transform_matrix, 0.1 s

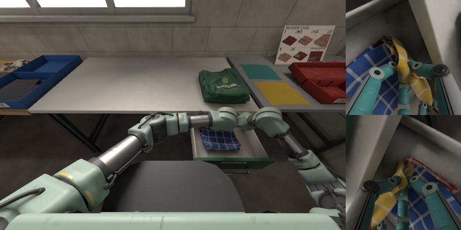R 521 -379 793, 56 0 -83, -83 0 -56, 2, tips 0 -13 147, 7 3 147, -7 3 148. L 522 -233 793, 56 -10 -83, 83 2 56, 6, tips 0 15 145, 5 -3 146, -10 -5 146. Base. Head 0 49. Camera 103 -4 1341, 66 0 -75, 0 -100 0
right matrix: 0.002 -0.830 0.558 0.521 -1.000 -0.005 -0.003 -0.379 0.006 -0.558 -0.830 0.793; gripper: 0.002; thumb: 0.000 -0.013 0.147; index: 0.007 0.003 0.147; middle: -0.007 0.003 0.148
left matrix: 0.033 0.831 0.555 0.522 0.995 0.025 -0.097 -0.233 -0.094 0.556 -0.826 0.793; gripper: 0.006; thumb: 0.000 0.015 0.145; index: 0.005 -0.003 0.146; middle: -0.010 -0.005 0.146
base: 0.000 0.000 0.000
head: 0.000 0.849

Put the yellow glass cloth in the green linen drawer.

right matrix: 0.002 -0.843 0.539 0.507 -1.000 -0.004 -0.002 -0.379 0.004 -0.539 -0.843 0.786; gripper: 0.035; thumb: 0.000 0.015 0.130; index: -0.026 -0.015 0.119; middle: 0.027 -0.016 0.118
left matrix: 0.031 0.843 0.536 0.509 0.995 0.024 -0.096 -0.233 -0.094 0.537 -0.838 0.786; gripper: 0.022; thumb: 0.000 -0.007 0.132; index: -0.024 0.014 0.120; middle: 0.020 0.011 0.121
